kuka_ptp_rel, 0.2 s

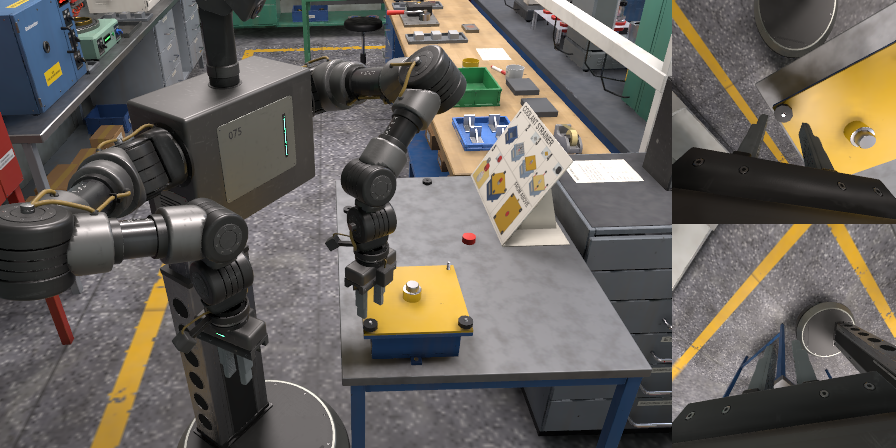R joints 114 54 -117 137 -75 5 71, 380 -337 1071, 0 1 -100, -99 -16 0, 23. L joints 110 -7 -123 107 -50 10 -161, 421 -6 1011, -1 0 -100, 5 100 0, 44. Torso joints 841. Base. Camera 958 -779 1814, -53 66 -54, 79 61 -3

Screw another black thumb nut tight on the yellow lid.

R: PTP_REL {A1 0.44, A2 0.08, A3 0.15, A4 1.36, A5 -0.12, A6 -0.09, A7 1.27}
L: PTP_REL {A1 0.33, A2 0.12, A3 0.33, A4 1.24, A5 -0.10, A6 -0.67, A7 0.93}
SET_base({forward -22.6, left -0.2, turn_left 1.42})
